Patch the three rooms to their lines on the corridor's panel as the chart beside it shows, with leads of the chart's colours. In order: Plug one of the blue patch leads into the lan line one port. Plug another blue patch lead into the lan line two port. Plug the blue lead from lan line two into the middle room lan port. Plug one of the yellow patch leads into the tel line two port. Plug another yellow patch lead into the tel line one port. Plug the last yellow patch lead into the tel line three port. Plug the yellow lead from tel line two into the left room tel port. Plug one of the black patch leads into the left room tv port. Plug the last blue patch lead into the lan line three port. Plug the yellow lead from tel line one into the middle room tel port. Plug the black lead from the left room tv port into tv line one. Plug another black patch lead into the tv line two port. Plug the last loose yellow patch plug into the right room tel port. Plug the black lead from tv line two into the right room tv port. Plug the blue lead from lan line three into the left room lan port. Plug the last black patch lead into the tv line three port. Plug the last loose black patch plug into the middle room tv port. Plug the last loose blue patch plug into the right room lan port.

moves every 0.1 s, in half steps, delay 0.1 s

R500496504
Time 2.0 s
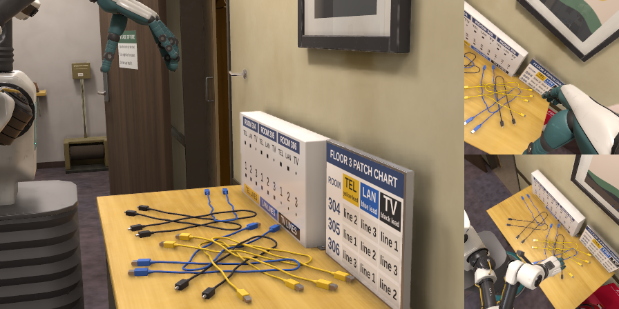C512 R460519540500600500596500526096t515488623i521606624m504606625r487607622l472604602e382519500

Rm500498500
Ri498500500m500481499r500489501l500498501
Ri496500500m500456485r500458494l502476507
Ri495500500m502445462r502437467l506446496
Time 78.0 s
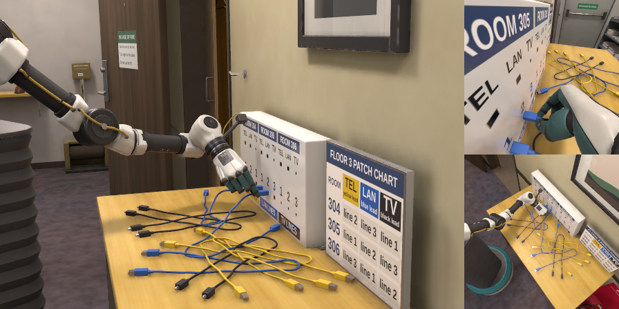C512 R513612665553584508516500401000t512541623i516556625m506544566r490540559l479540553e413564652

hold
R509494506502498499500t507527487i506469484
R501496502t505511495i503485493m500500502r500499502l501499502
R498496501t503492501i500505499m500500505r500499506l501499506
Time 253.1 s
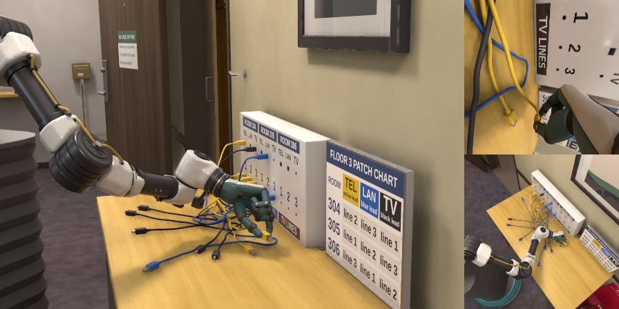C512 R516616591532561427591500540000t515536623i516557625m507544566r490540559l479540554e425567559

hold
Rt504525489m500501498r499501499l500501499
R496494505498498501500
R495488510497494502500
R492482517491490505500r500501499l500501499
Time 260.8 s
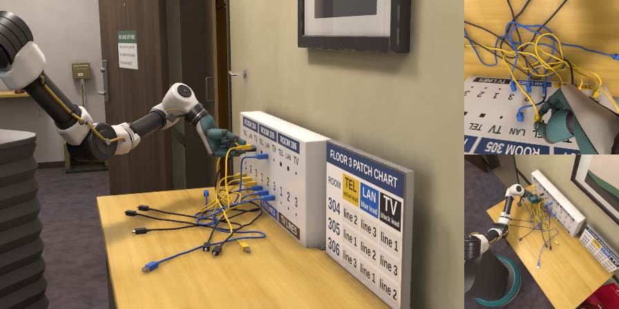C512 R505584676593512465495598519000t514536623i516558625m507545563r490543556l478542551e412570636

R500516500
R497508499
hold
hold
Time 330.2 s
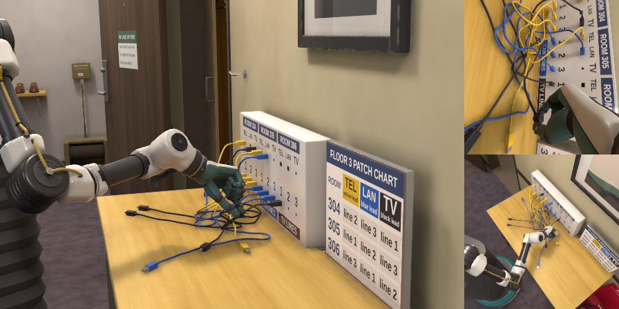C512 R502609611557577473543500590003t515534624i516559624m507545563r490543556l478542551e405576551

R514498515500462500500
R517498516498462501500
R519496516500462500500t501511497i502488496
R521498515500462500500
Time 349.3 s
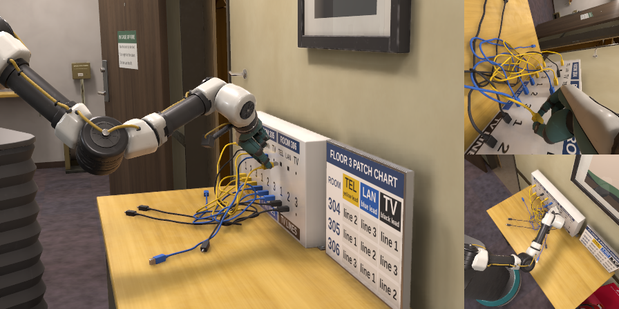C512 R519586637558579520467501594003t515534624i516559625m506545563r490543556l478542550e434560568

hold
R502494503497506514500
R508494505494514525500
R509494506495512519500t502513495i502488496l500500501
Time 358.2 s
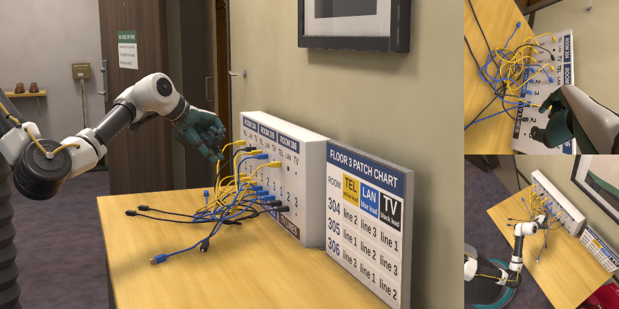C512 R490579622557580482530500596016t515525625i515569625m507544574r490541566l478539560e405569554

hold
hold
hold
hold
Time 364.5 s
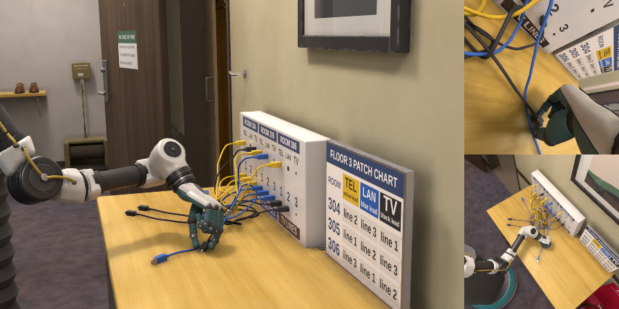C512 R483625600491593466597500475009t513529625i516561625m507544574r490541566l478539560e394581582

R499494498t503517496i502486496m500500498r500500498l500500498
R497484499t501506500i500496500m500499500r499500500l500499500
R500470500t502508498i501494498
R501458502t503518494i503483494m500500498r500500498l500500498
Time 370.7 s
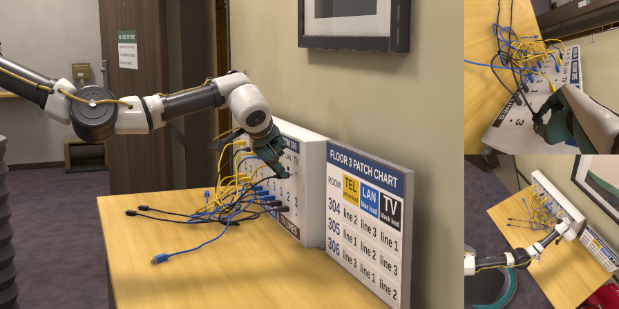C512 R527587611556582514476500597002t515534624i516558625m506545563r490543556l478542551e430545571

R503494505498494501500
R504494507500494500500
R500496504
R501494502
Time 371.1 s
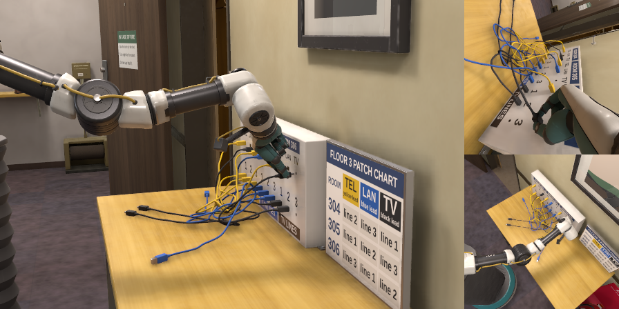C512 R529587612555582516473500596002t515534624i516558625m506545563r490543556l478542551e432541575

R503494501
R504492500
R503494501
R503494501
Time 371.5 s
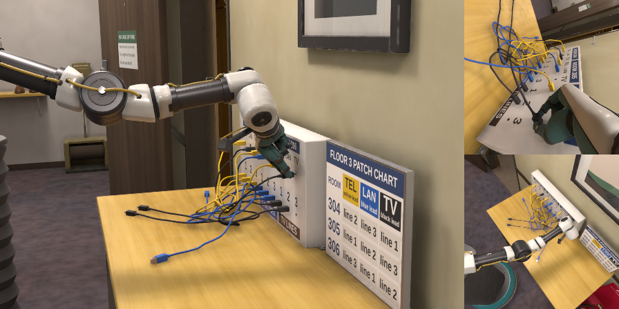C512 R530586612555582516472500596002t515535624i516558625m506545563r490543556l478542551e434537579

R500494500499498498500e518442529
Re517446520
hold
R496494500
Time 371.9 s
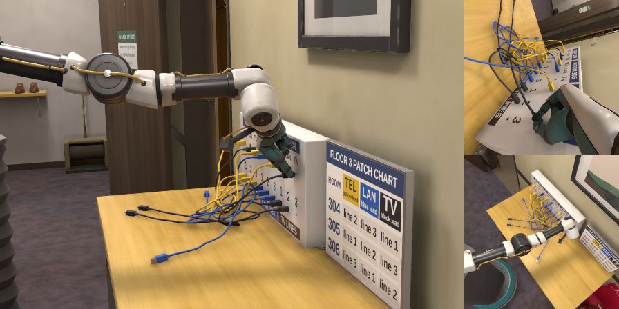C512 R531586612554582517471500596002t515535624i516558625m506545563r490543556l478542551e437527584

hold
Rt503525490i505472486
hold
hold
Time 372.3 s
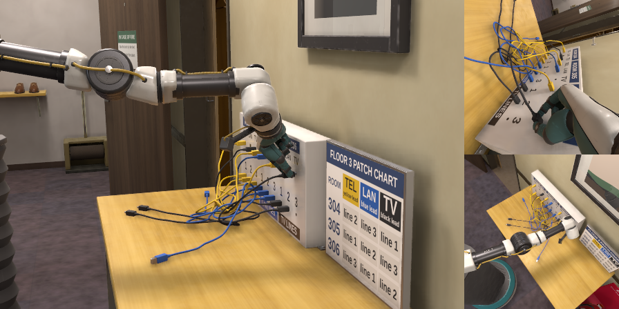C512 R531586612554582517471500596002t515535624i516558625m506545563r490543556l478542551e437526585

R496496498500502500500t501513496i502485495e491534482
R490496499t500501500i499500500e480568468
R488498500499502498500t500498500i500502500
R487498498501502494500t501496500i500504500
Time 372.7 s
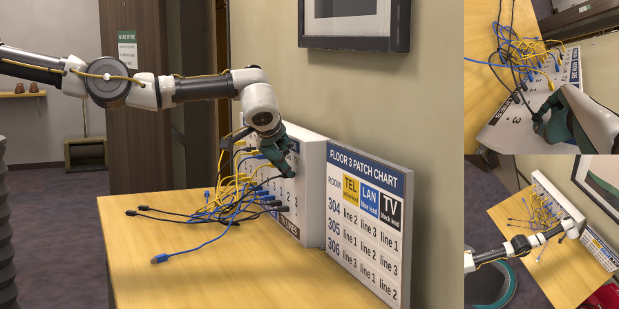C512 R531586612554583516471500596003t515534624i516559626m506545563r490543556l478542551e436533582

R482500494503504493500
R472500494503504493500
R469496496503504493500m500500502r500499502l500499501
R470496497501502494500i499501500r500497503
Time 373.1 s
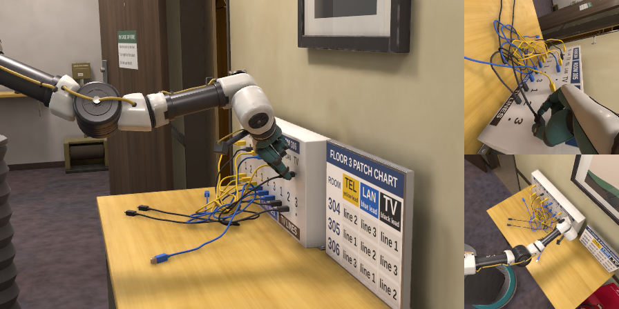C512 R528587611558580515474500597009t515530624i516563626m506545563r490543556l478542551e429547569

R482496497m500499507r500498506l500499504
Rm500499504r500499504l501499503
R497496502m500498505r500500503l501499506
Rm500500505r500500502
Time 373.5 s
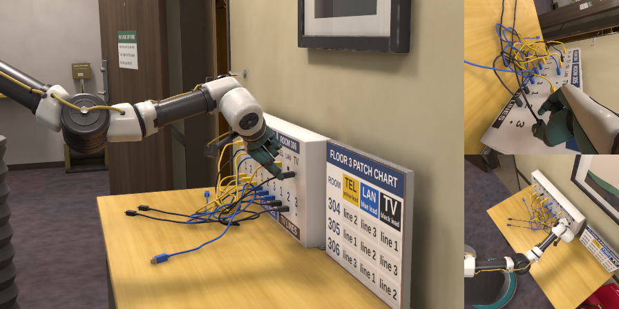C512 R525587611559579515475500597009t515530624i515564626m506543568r490540561l478540554e427548565

R496496500r500500502l501499504
R499496498t499504501i500494500m500501504r500500504
R506498501500498500500
R507498503t500505500i501493500l500500501
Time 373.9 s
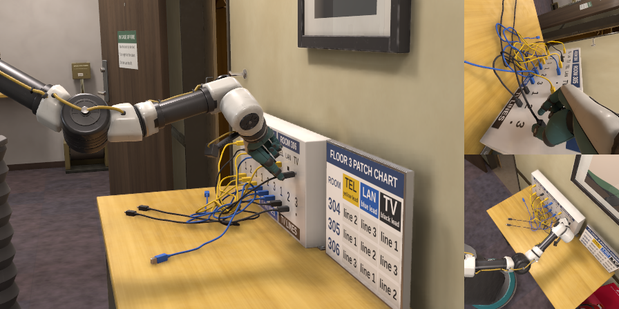C512 R525587611559579515474500597008t515530624i515563626m506543573r490540564l479539559e427548566

R502498503t500507500i501493500
R500496500t500502499i500497499
R500494500t501515495i502485494m500500498r500500499l500500499
R503492501t503527488i505473486m500500497r500500497l501500497
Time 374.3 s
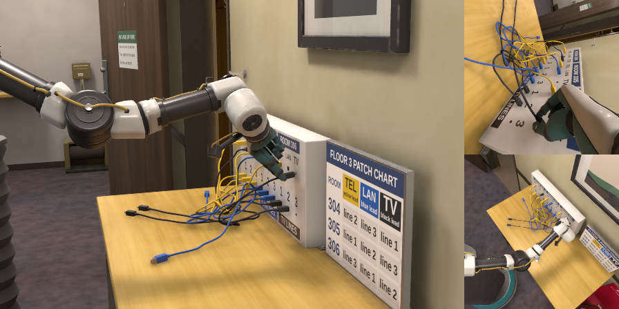C512 R526588611559579516473500596001t515534625i516557627m506543574r490540566l479539560e428547569

R504490500t504536482i507466480m500500497
R507488500m500500497r500500497l501501497
R513488502t503533483m500500497r500500497l501500497
R518490503i506468481m500500497r500500497
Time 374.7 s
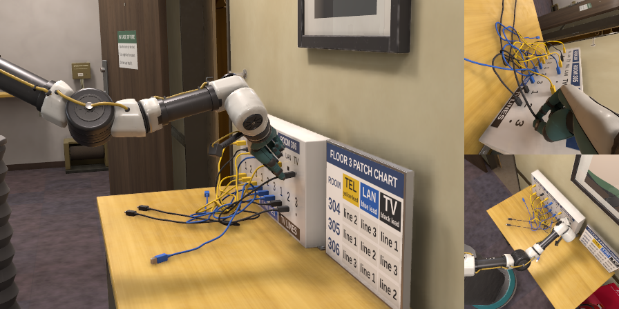C512 R527587611558580516473500596000t517538624i517554625m506543571r490540563l479539557e429546570

R521492503t503533483m500500497r500500497l500500498
R519494505
Ri506467481m500500497r500501497l500501498
R521498503
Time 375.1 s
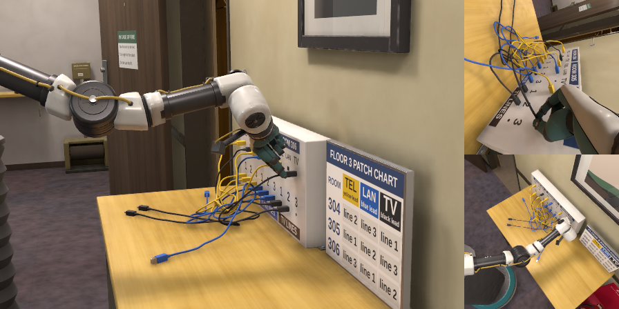C512 R528586612558580517473500596000t518539623i517554625m507544567r490540559l479539554e432542575

Ri506467480m500500497l500501498
hold
Rm500501498r499501499l500501499
hold
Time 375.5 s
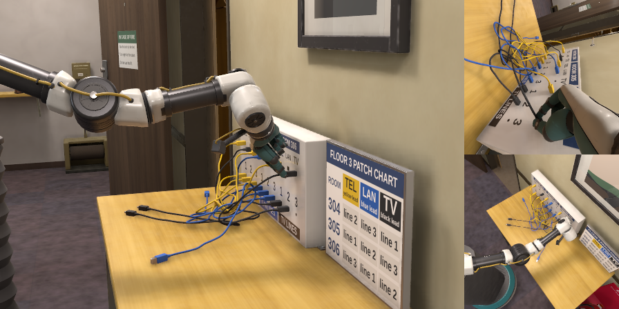C512 R528586612558580517473500596000t518539623i517554625m507544564r490541557l479541552e432541576

R518498503r500501499
R510498501501502497500t501523490i504477488m500500502r500500502l500500501
R500496500500500500500t499503498i500498497m500499504r500499504l500499503
R498496501t498488501i498513500m500499509r500499508l500499505
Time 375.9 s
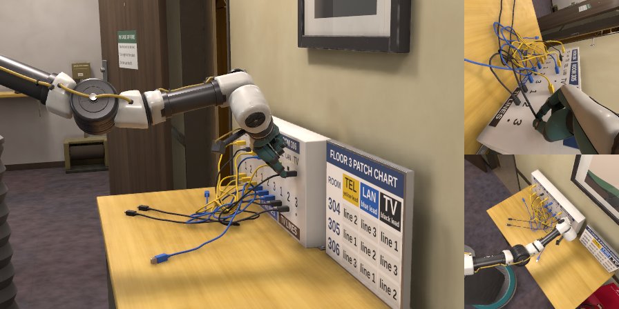C512 R528586612557580517473500596000t517539623i517554625m507544564r490541558l478541552e432542575

R497492502t498485501i498515501m500499505l500499504
R489476502t498484501i498516501m500500503
R475460501t499493500i499508500m500500502r500500502l500500502
R456446501500500504500t500499500i500501500
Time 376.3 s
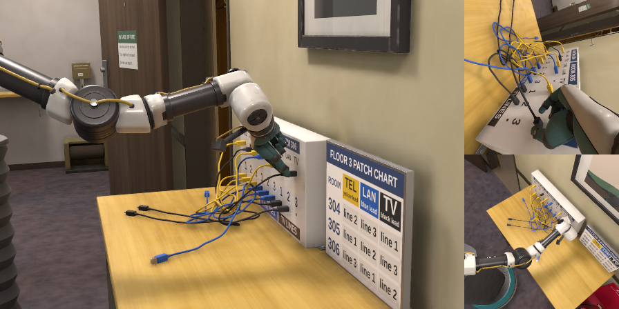C512 R528584612557580517473500596017t515524624i515570625m507543571r490540565l478540557e430544571

R437440501497500511500t500502500m500500502r500500501l500500502
R416444505494500518500i500498500m500500502
R400456510494500525500i500498500l501500501
R390468516492502529500
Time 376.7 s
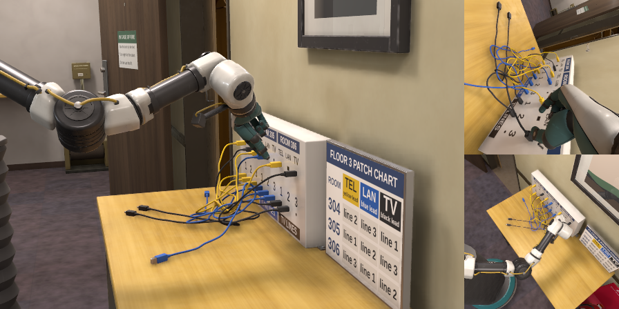C512 R514574612550585514473500596016t515525624i515569625m507543573r490540566l478540559e426546558

R387478516493502530500l501499501
R387486518493500530500
R387492518494500532500
R387498518492500533500
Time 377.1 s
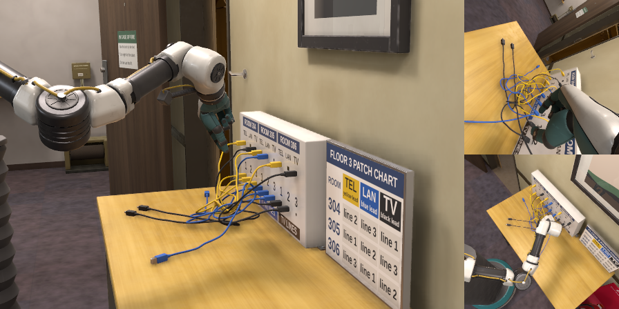C512 R491571615532594509474500596015t515525624i515568625m507543574r490540566l479539560e422543544

R388504517492502533500
R389506519492502533500
R389510519492502533500
R392512520491500534500
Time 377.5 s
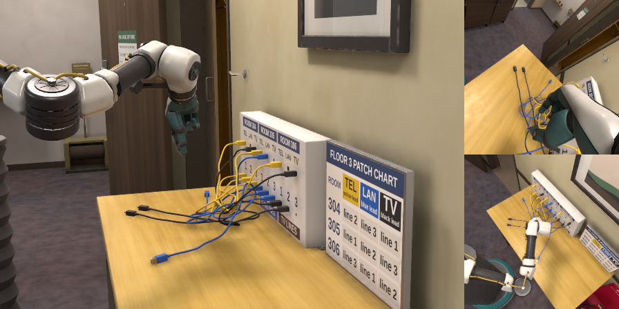C512 R467572618510599503475500597015t515525624i515568625m507543574r490540566l479539560e420536536

R394514519492500536500
R407514520493502535500
R421514516492502533500
R445510513494500528500
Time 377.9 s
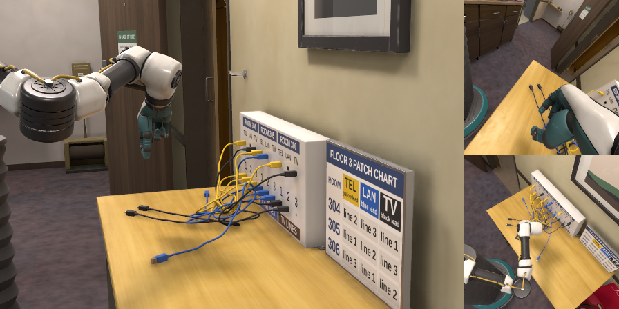C512 R446575621486599497476500597015t515525624i515568625m507543574r490540566l479539560e418537534

R468504508494500520500
R486502504497500511500
R495500503
hold
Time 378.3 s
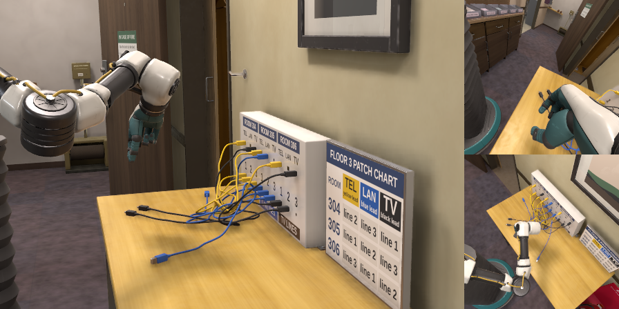C512 R439577622474596494476500597015t515525624i515568625m507543574r490540566l479539560e417544537

R499496503500500500500
hold
hold
R497498502 B499498501
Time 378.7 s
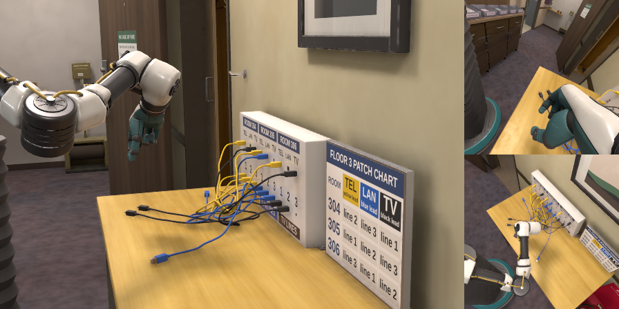C512 R439577622474596494476500597015t515525624i515568625m507543574r490540566l479539560e417544538

B498493506
B497486512
B496479519
B495472524
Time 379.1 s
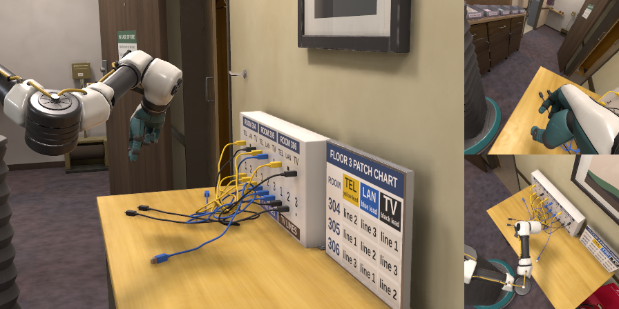C512 R441577622474596493473500596015t515525624i515568625m507543574r490540566l479539560e420544536

B494467528
B493463531
B492461533
B492460534
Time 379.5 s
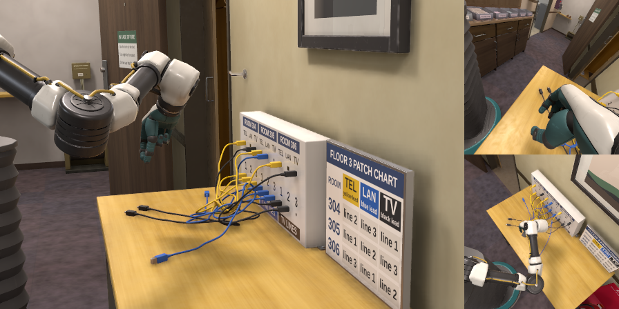C512 R449577620475596491465500594015t515525624i515568625m507543574r490540566l479539560e434544533

B493461533
B493463532
B494467528
B494472524
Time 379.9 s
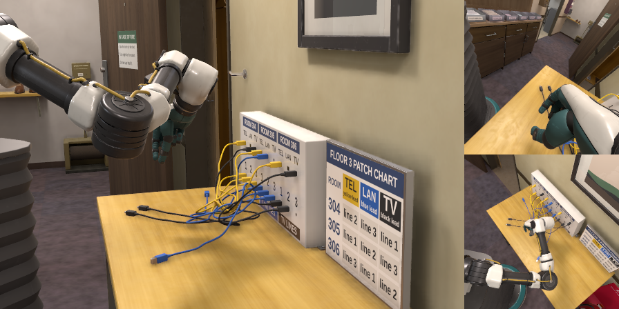C512 R457577618476596488455500590015t515525624i515568625m507543574r490540566l479539560e452544531

R496496505 B495478519
B497485513
B499493506
B499497503
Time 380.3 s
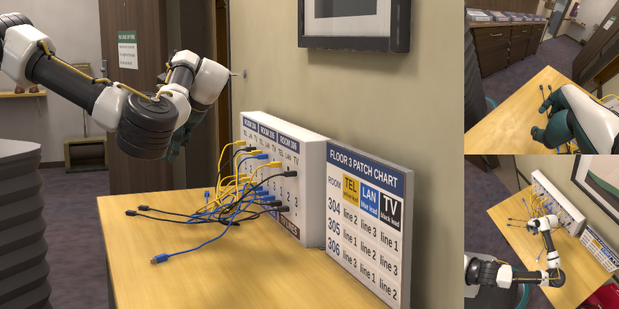C512 R462577618477596487451500587015t515525624i515568625m507543574r490540566l479539560e462544530

B497494506
B493488511
B490481517
B488476522
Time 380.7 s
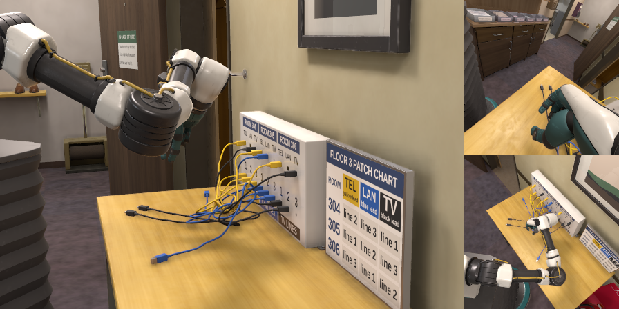C512 R462577618477596486449500586015t515525624i515568625m507543574r490540566l479539560e465544530

B486471526
B484468529
B483466531
B483465532
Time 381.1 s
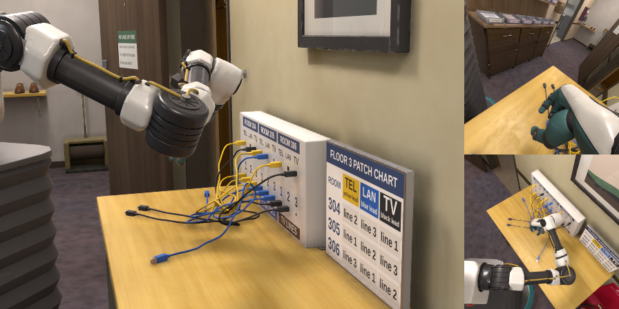C512 R468577614478596485442500581015t515525624i515568625m507543574r490540566l479539560e476544527

B483465532
B484467531
B485470528
B487474524
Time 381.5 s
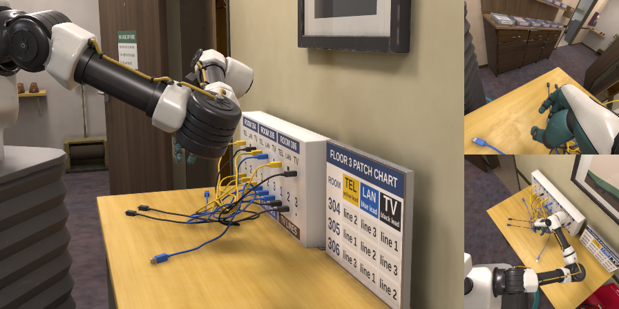C512 R474577611480596483434500575015t515525624i515568625m507543574r490540566l479539560e493544526

B489478520
B492484515
B495490509
hold
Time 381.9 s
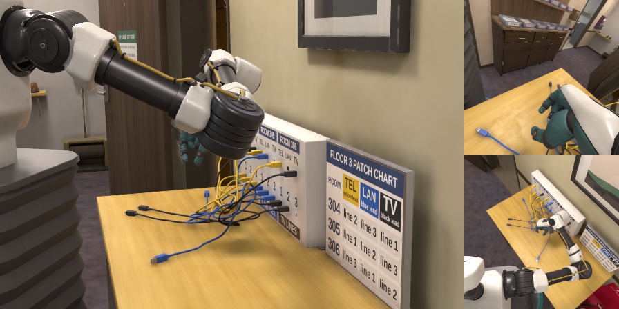C512 R476577610481596482430500571015t515525624i515568625m507543574r490540566l479539560e500544526

hold
hold
R495508491497500502500
R494520478496500505500
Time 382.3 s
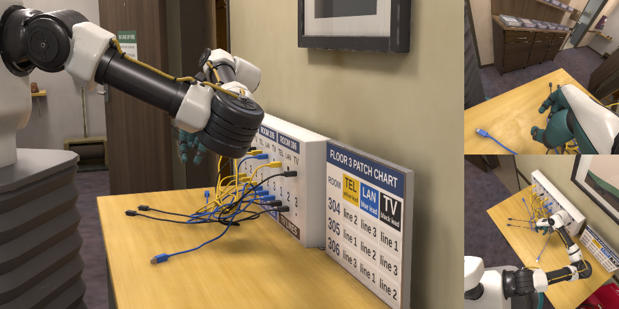C512 R476577610481596481430500571015t515525624i515568625m507543574r490540566l479539560e500544526

R488534465494500509500
R483544457490500511500
R476556449487500513500
R473564444485500514500
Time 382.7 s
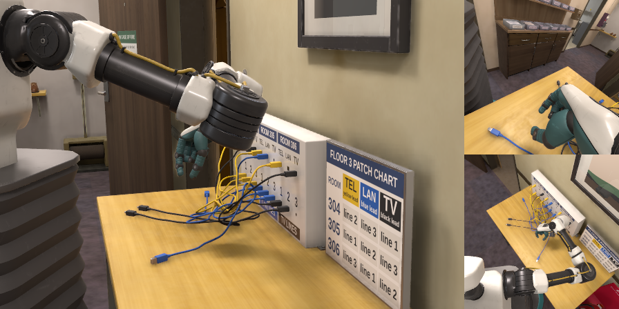C512 R472587601473593474430500571015t515525624i515568625m507543574r490540566l479539560e501540518

R473568444487500513500
R475570448487500513500
R477572451487500513500
R479572454487500510500
